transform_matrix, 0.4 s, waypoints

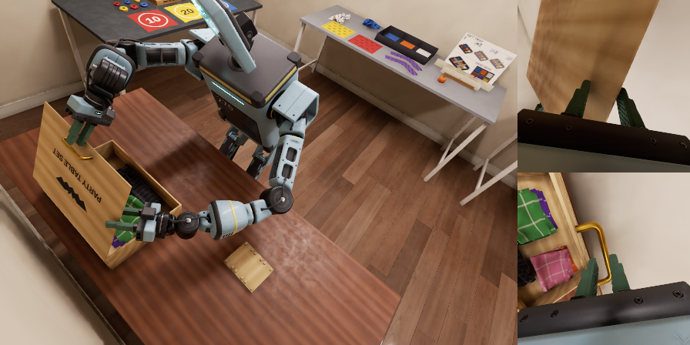R 696 -85 365, 67 -1 -74, 74 0 67, 19. L 740 116 238, 66 -74 10, 72 67 21, 41. Base. Camera 868 588 1005, -57 -29 -76, -63 75 19
right matrix: 0.008 0.744 0.668 0.696 1.000 -0.002 -0.009 -0.085 -0.005 0.668 -0.744 0.365; gripper: 0.019
left matrix: 0.225 0.716 0.661 0.740 0.069 0.665 -0.744 0.116 -0.972 0.213 0.100 0.238; gripper: 0.041
base: 0.000 0.000 0.000

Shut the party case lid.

right matrix: 0.007 0.744 0.668 0.702 1.000 -0.001 -0.008 -0.085 -0.005 0.668 -0.744 0.358
left matrix: 0.225 0.715 0.662 0.741 0.069 0.666 -0.743 0.116 -0.972 0.213 0.100 0.238
